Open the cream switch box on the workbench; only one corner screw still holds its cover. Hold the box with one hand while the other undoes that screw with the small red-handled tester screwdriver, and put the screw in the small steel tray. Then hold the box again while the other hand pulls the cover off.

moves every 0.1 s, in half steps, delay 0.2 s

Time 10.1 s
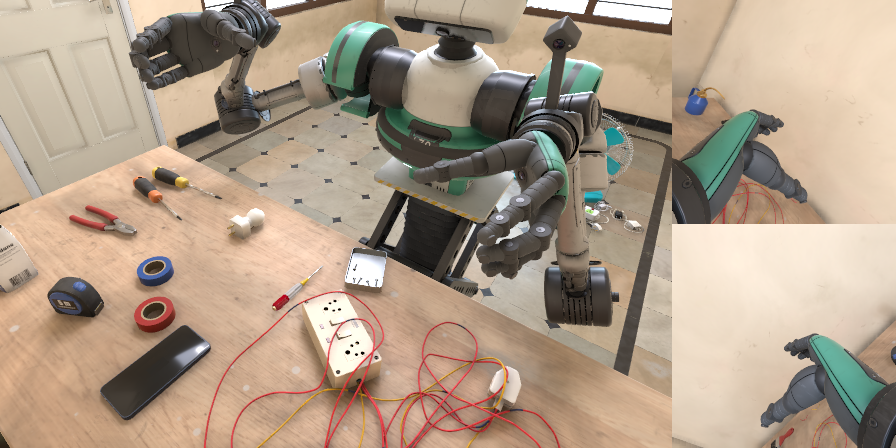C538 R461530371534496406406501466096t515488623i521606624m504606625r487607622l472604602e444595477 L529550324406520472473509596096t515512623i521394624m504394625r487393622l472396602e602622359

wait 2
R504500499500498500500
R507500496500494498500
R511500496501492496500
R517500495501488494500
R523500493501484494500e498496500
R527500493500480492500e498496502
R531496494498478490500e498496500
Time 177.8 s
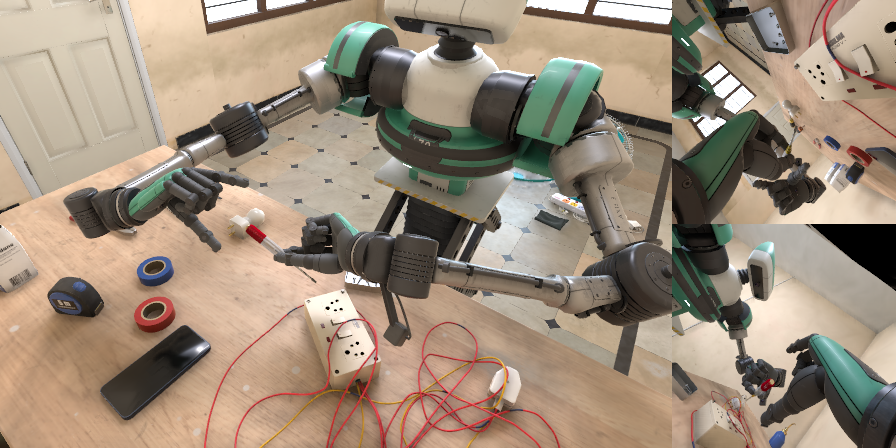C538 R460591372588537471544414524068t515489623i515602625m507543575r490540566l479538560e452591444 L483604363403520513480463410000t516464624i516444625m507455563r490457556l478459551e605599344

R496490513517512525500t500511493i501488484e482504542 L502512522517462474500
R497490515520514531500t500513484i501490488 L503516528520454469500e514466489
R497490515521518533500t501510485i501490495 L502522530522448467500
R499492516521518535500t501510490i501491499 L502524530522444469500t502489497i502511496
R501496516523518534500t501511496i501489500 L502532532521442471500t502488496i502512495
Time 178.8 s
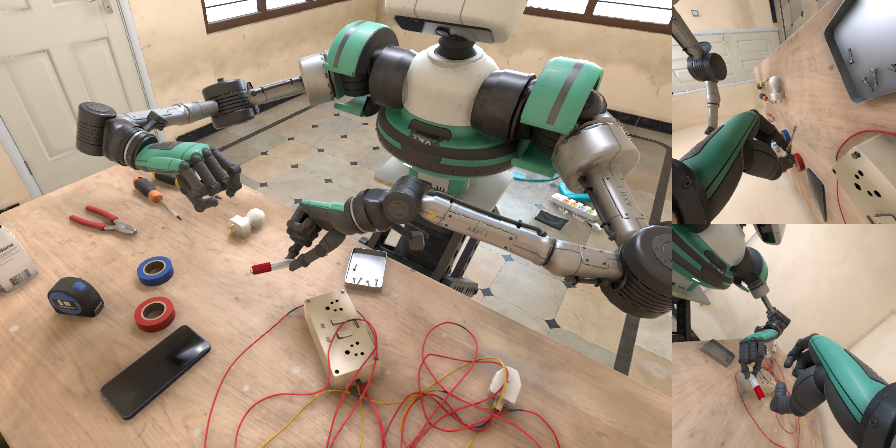C538 R458590378551582474582445483012t517527607i518565608m507543575r490540566l479538560e443585465 L485617373433562459544489411000t516464624i516444625m507455563r490457556l478459551e604590341

R517512515523518534500t500501500i500499500m499500500r500500501l500501500e492472524 L502550518515458501500
R519512515521518535500t500502500i500498500m499500500r500499500e494472520 L501546514510470500500
R519514515521516533500t501508497i501495498m500500498r500500498l501500498e495474517 L502540508506482501500t501487496i502513495
R517512513518514527500t500501500i499502501m500501500r501500500l500499500 L500532502t501489497i502511496
R512510510514510522500r500500501 L502522500t501494498i501506498
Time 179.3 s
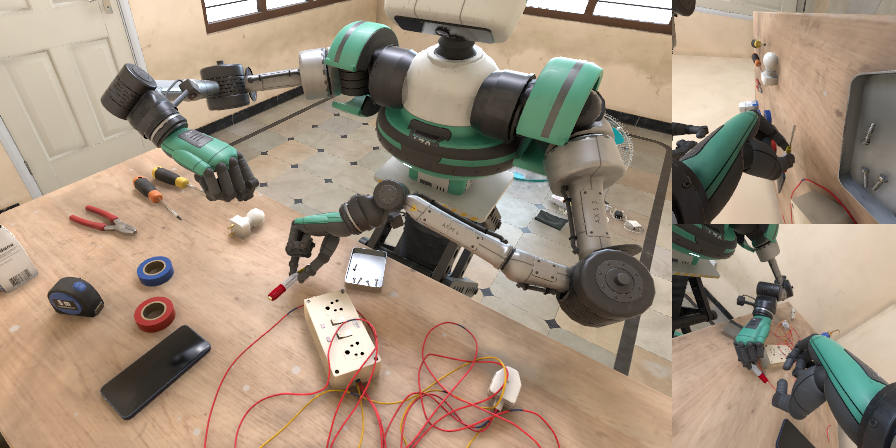C538 R461594382518598488590479462006t517530606i518560607m506543574r490540566l478540560e441578471 L486630379456571446577499436000t516464624i516444625m507455563r490457556l478459551e597605347

R509508506509506515500i499505502m500500502l500500501 L500512500
R507504503506504509500
L500502500
Lt501491497i501508497
Lt502489497i502510497
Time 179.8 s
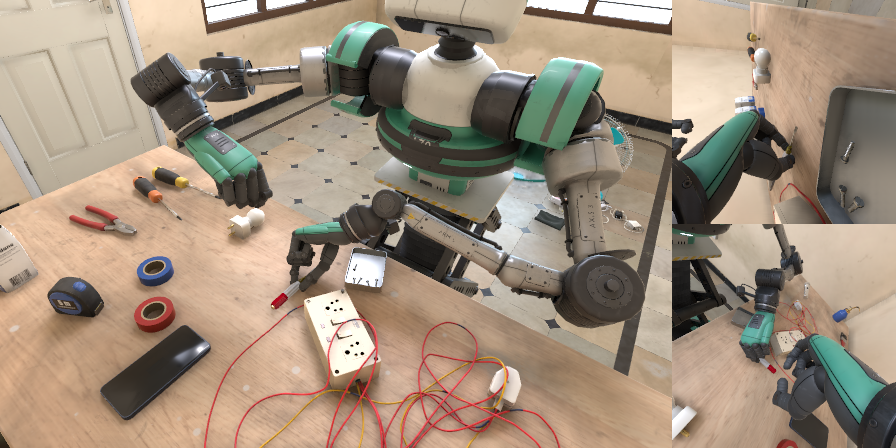C538 R464596385500600499588499453006t517532606i518563608m506543575r490540566l478539559e440575472 L486635379458572445579500439001t516465624i516444625m507455563r490457556l478459551e598608349

Lt502488496i502511496
L500502500t501494498i501506498
Lt500501500i499500500
Lt500501500i500499500
Lt500501500i500498500
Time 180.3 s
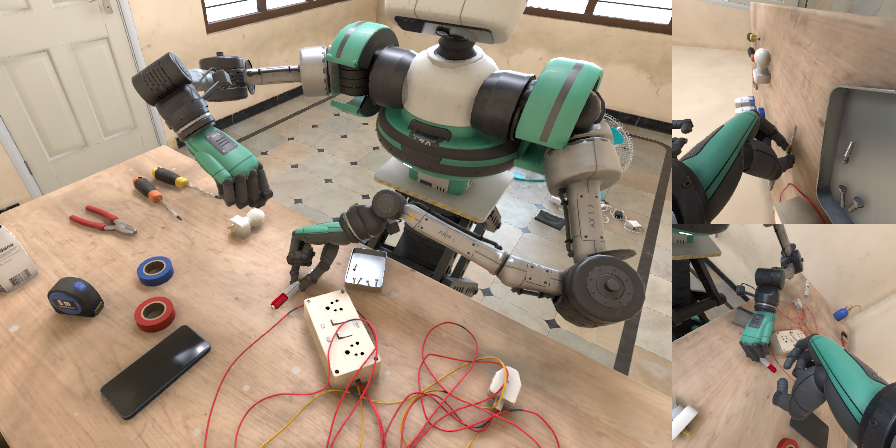C538 R464596385500600499588500453006t517532606i518563608m506543575r490540566l479539559e440575472 L486635379457572445579500439001t516465624i516444625m507455563r490457556l478459551e598608349

Lt500502500i499497500
Lt500503500i499496500
Lt500509500i499488500m500501504r500502503l500500502
Lt500512500i499484500r500503504l500501503
Lt500512500i499485500m500501507r500502506l501503504
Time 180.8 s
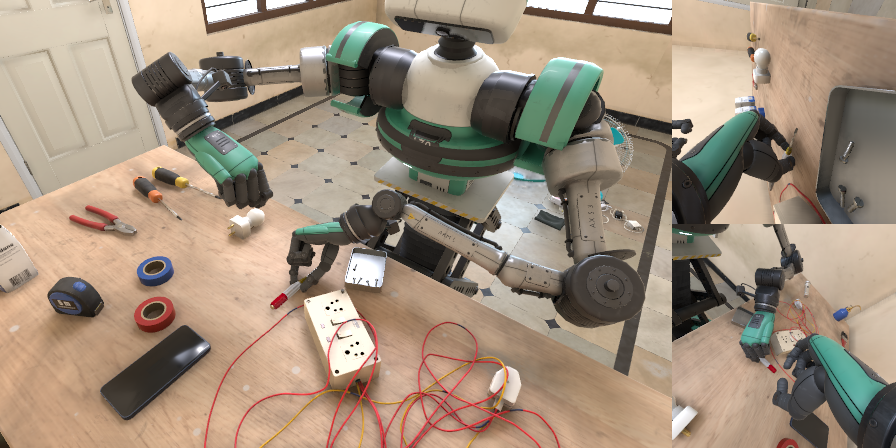C538 R464596385500600499588500453006t517532606i518563608m506543575r490540566l479539559e440575472 L486635379457572445579500439005t515469624i516441625m507455563r490457556l478459551e598608349

Lt501509500i500490500m500500505l501502505
Lm500500506l500500503
Lt501498501i500501501r500500504l500500504
L500496500t500495501i500503501
L500488500i500504500l501500502
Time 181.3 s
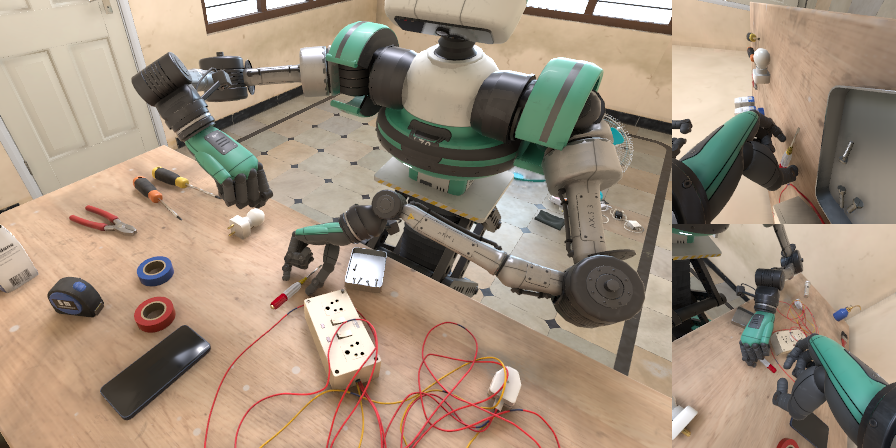C538 R464596385500600499588500453006t517532606i518563608m506543575r490540566l479539559e440575472 L486636379458572445579500439026t515482624i515424625m507456571r490460563l478461557e598608349

L500474498502498500500
L503458493508494498500t501491498i501509499m500500499r500500499l501500499
L506442487518488498500t500500499i500501500m500500501r500500501l501500500
L509430476530482496500t500497499i500502500m500500501r500500501
L515428464542476494500t500504501i500498501l500500501
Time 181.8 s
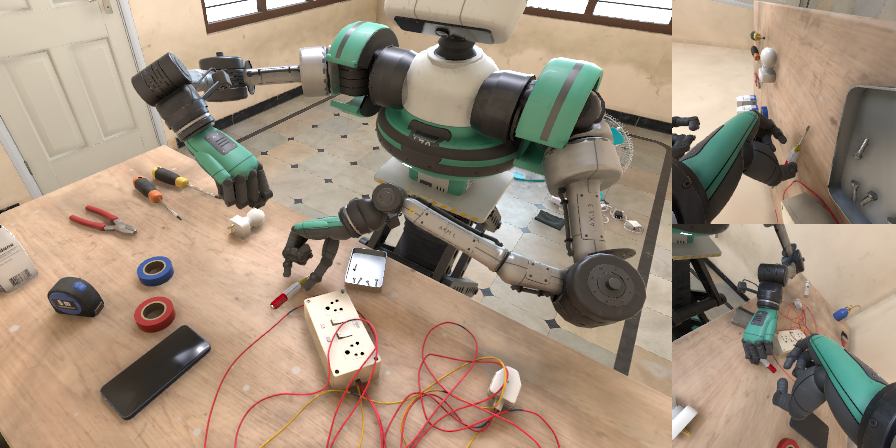C538 R464596385500600499588500453006t517532606i518563608m506543575r490540566l479539559e440575472 L486629378460574447581502441014t515473624i515432625m507457573r490460565l479461559e597605347

R500500500 L521434451549470492500
R506502499 L526448438556468493500
R515504493 L529460431558466493500t500501500l500500499
R532508486 L532472426557466491500
R549514478 L534480426555466491500
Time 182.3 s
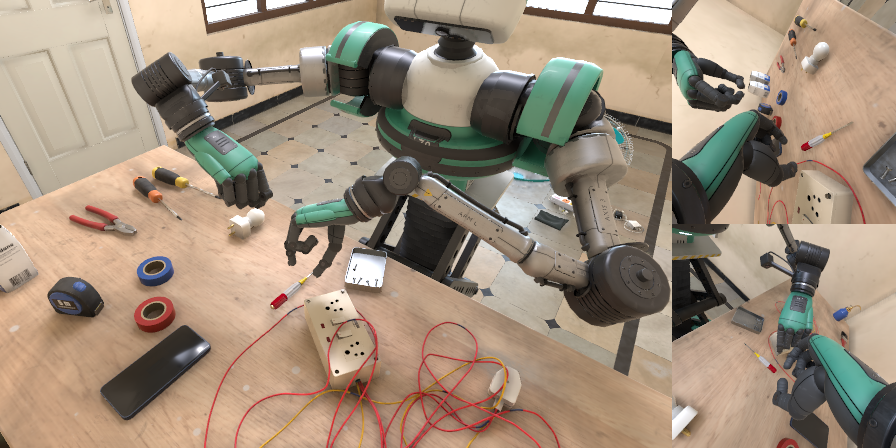C538 R464597385500600499588500453006t517532606i518563608m506543575r490540566l479539559e440575472 L491615369473591470592515463018t515476625i515429626m507457574r490460567l479461560e600600345

R564520471 L535488428556466493500
R578524462 L533498430558466493500
R584528459e510508455 L534506432557466491500
R582534461e512508455 L534516436555466491500
R577540465e512512459 L532522445551468492500
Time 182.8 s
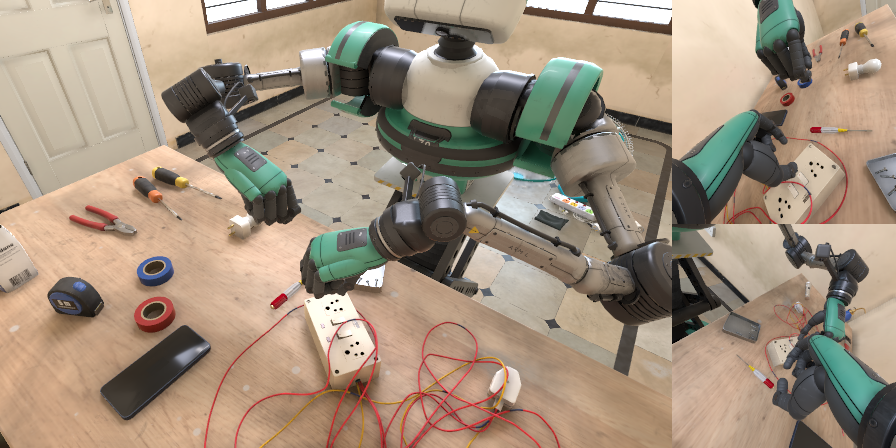C538 R477601378500600500588500453006t517532606i518563608m506543575r490540566l479539559e442577465 L500610352483598514598517502018t515477624i515429626m507457574r490460567l479461559e610599345

R571548468 L528524454546472493500
R564550471 L522520465534480495500
R556552475 L516516477522486498500
R545546479 L508512488512492498500
R534540485 L503506495
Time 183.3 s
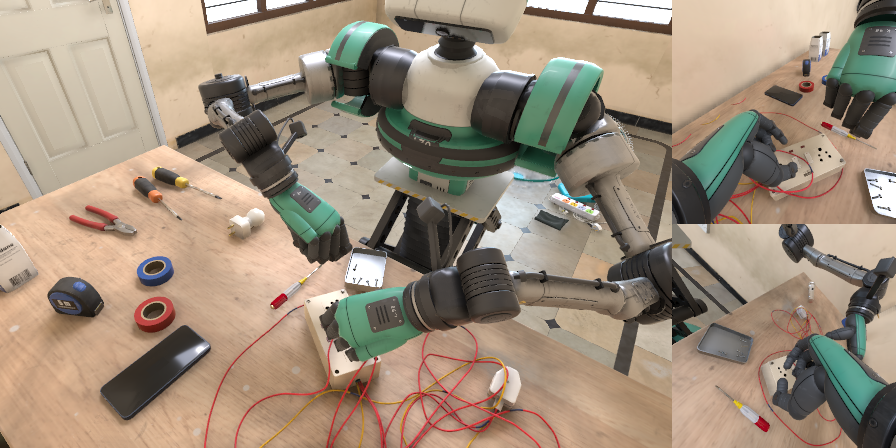C538 R497612369500600500588501453006t517532606i518563608m506543575r490540566l479539559e445581454 L507615339481585550595503532018t515477624i515429626m507457574r490460567l479461559e617601347

R522528489498500498500
R513520495 L498498502500500500500
R506510499
R502504500
L500500500
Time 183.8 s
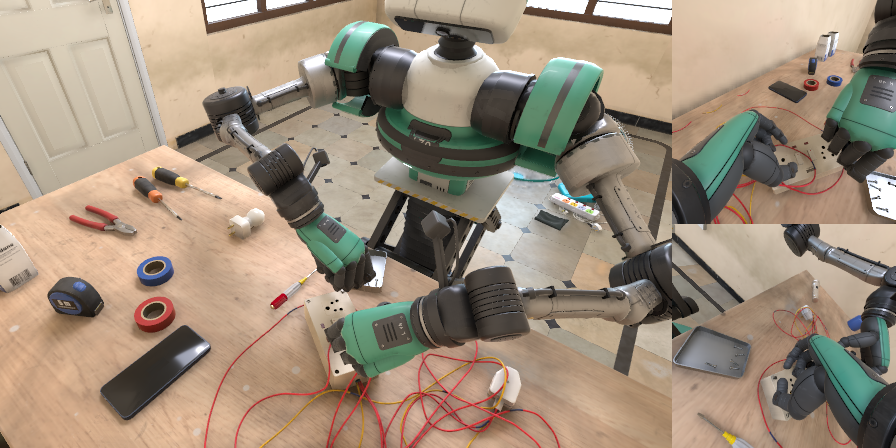C538 R505622365500600500588500453006t517532606i518563608m506543575r490540566l479539559e448585449 L508616338480582554593500536018t515477624i515429626m507457574r490460567l479461559e618601347

hold
hold
Lt500501500i500498500m499500501
Lt500508501i500490501m499500510r500500503l500500501
Lt500521501i500480501m498486534r499499524l501502514
Lt500526500i503472499m498463546r497474550l499491538
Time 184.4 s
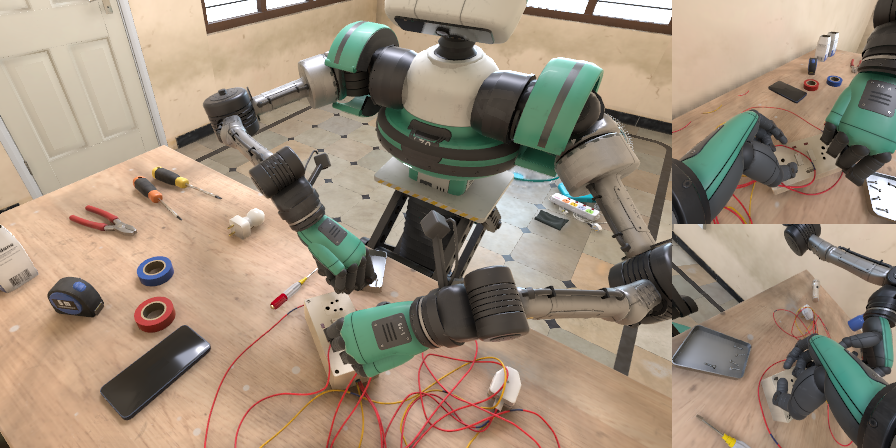C538 R505622365500600499588500453006t517532606i518563608m506543575r490540566l479539559e448586449 L508616338480582554593500536020t515478625i515428626m506457575r490460567l479461559e617602347

Lt500525498i502477497m498443536r497444549l493458546
Lt500516497i505489498m500452515r499444527l491438527
Li504495499r500466504l495452504
Lt500503499m500491499r501485498l500477494
Lr500490498l501492496
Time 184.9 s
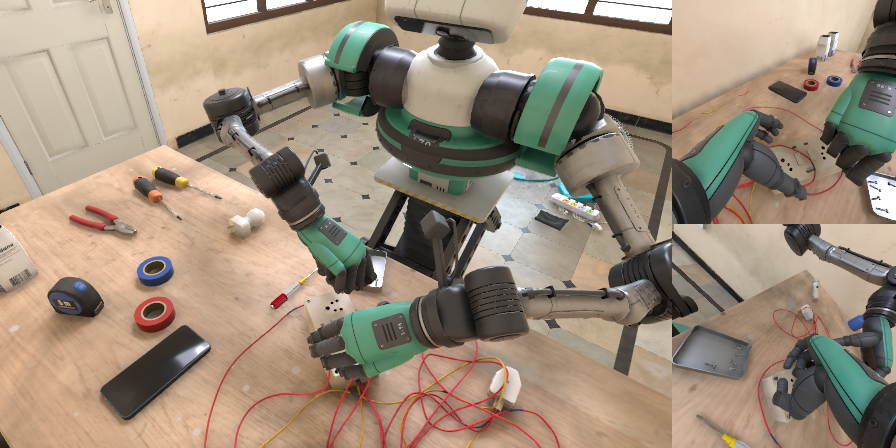C538 R505622365500600499588500453006t517532606i518563608m506543575r490540566l479539559e448586449 L508616338480582554593500536096t515510624i520396625m504399626r487406624l471412609e617602347

Ll500495497
Lm500499500l500496498
Ri500499500 Lt500496501m500501500r500501500
Rt500501500i500498499m500500499 L500504500t500495502r500504500l500502501
R500504500t501505498i501495497m500500498r500501498l500500499 L500510500t500491502i500503501m500502500r500503500
